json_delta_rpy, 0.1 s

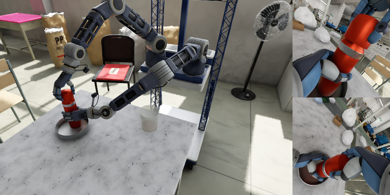R 804 -347 202, -2 1 -100, 97 -22 -2, 50, tips 13 8 104, 17 69 105, 4 72 105, -10 67 102. L 799 -364 101, -25 -95 -21, -97 25 0, 50, tips 12 -11 104, 17 -76 107, 3 -70 105, -11 -73 103. Camera 1279 317 690, -74 -36 -57, -43 90 -1

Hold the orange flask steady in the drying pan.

{"right": {"position": {"x": 0.6, "y": 0.2, "z": 0.3}, "rotation": {"roll": 0.1, "pitch": -0.1, "yaw": -6.0}, "grip": 0.44}, "left": {"position": {"x": 0.0, "y": 0.1, "z": 0.0}, "grip": 0.43}}
